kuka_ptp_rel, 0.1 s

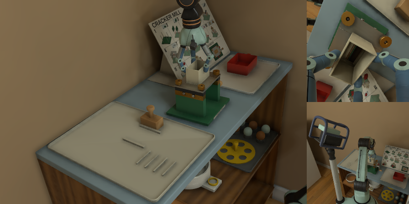R joints 8 20 95 0 59 11, 483 -68 173, -3 -1 -100, 95 -32 -2, 57, tips 0 -43 147, 28 18 145, -29 17 146. Torso joints 278. Base. Camera 300 1037 713, 26 -82 -52, -97 -25 -9

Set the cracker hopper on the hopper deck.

GRIP(60.0)
SET_thumb({thumb_x 0.0, thumb_y -3.3, thumb_z 0.0})
SET_index({index_x 2.0, index_y 2.1, index_z 0.0})
SET_middle({middle_x -1.9, middle_y 2.1, middle_z 0.0})
